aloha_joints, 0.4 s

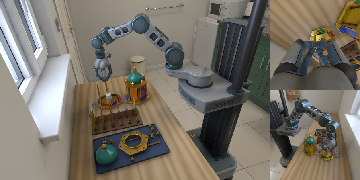R joints 45 -22 39 78 0 63 -114, 605 -300 156, 0 0 -100, -2 100 0, 3, tips 0 -11 156, 12 0 156, 0 11 156, -10 0 157. Torso joints 583. Base. Camera 665 800 730, -20 -82 -54, -96 28 -7
[0.780, -0.376, 0.682, 1.358, 0.004, 1.102, -1.996, 0.02, 0.000, -0.011, 0.156, 0.012, 0.000, 0.156, 0.000, 0.011, 0.156, -0.010, 0.000, 0.157, 0.583, 0.000, 0.000, 0.000]

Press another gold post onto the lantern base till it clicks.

[0.781, -0.380, 0.681, 1.367, 0.006, 1.092, -1.996, 0.00, 0.000, 0.011, 0.141, -0.021, -0.001, 0.130, 0.000, -0.020, 0.131, 0.024, -0.001, 0.130, 0.583, 0.000, 0.000, 0.000]
